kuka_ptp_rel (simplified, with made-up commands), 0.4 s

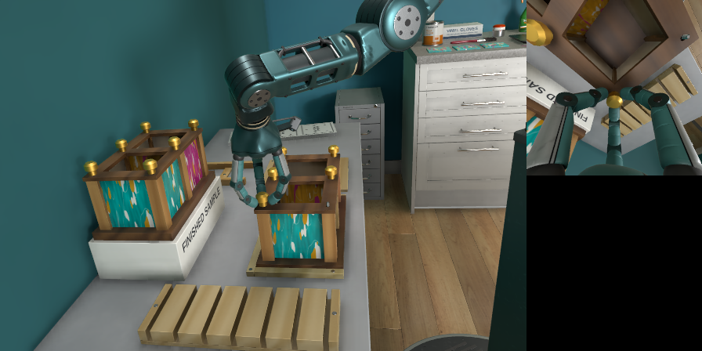R joints -91 43 43 -38 -98 -73, 141 498 157, 0 0 -100, -96 29 0, 23, tips 0 -20 152, 17 10 152, -18 10 153. Torso joints 833. Base. Camera -560 735 525, 86 -30 -40, -37 -92 -11

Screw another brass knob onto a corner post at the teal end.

PTP_REL {A1 0.31, A2 -13.39, A3 25.06, A4 2.05, A5 18.87, A6 -42.53}
GRIP(27.7)
SET_thumb({thumb_x 0.0, thumb_y -2.1, thumb_z 0.1})
SET_index({index_x 2.1, index_y 2.2, index_z 0.7})
SET_middle({middle_x -3.0, middle_y 1.1, middle_z 0.3})
